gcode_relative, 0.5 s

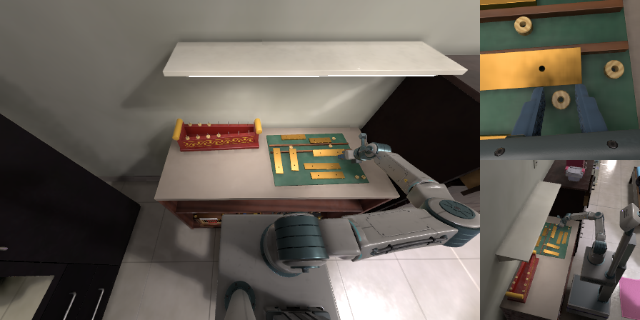R 538 -444 28, 50 2 -86, 6 -100 1, 32. Base. Camera -5 150 775, 57 0 -82, 1 -100 0

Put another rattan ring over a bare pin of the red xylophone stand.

G91 G1 X0.1 Y-0.3 Z-1.1 A0.0 B0.0 C0.0 S16.9
